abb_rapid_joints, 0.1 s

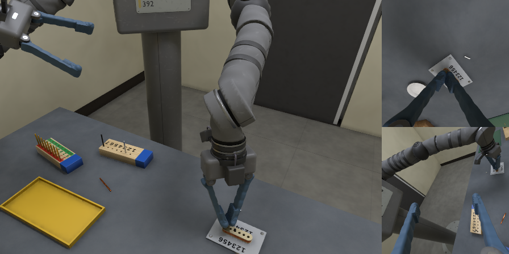R joints 13 56 8 118 -89 102 -55, 395 -238 315, 3 90 -43, 89 -22 -40, 124. L joints 81 -6 -108 27 -107 77 -167, 729 23 43, 19 0 -98, 0 100 0, 0. Camera 1090 -145 548, -80 19 -57, 23 97 1
T_ROB_R: MoveAbsJ [12.9,56.5,7.8,118.5,-88.9,102.3,-54.7], vmax, fine, tool0;
T_ROB_R: g_MoveTo 124.0;
T_ROB_L: MoveAbsJ [81.1,-6.1,-108.0,27.0,-106.9,77.3,-166.6], vmax, fine, tool0;
T_ROB_L: g_MoveTo 0.0;

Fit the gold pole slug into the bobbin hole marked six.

T_ROB_L: MoveAbsJ [80.4,-6.8,-107.9,25.4,-106.8,76.9,-167.2], vmax, fine, tool0;
